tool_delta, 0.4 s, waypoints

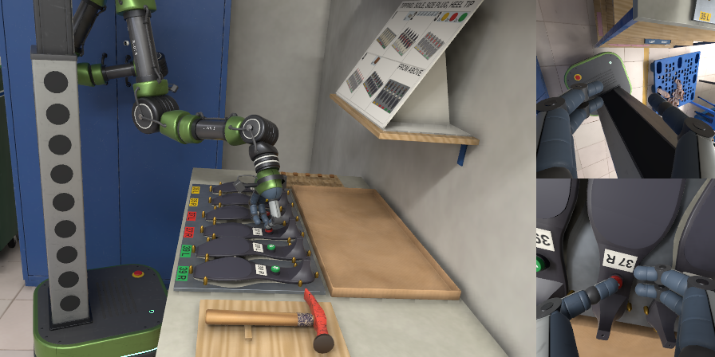R 35 495 1036, 1 100 -1, -42 1 91, 18, tips 0 -17 126, 12 18 131, -12 18 131. L -362 389 1601, 16 91 -40, -4 -39 -92, 58, tips 0 39 146, 12 -37 147, -12 -37 147. Base. Camera 1321, 3 33 94, 100 -9 0

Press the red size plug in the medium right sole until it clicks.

R501502484498501500506t500494506i500500500m500500500 L501500500500500500499t500500500i500499500m500500500 B500500500
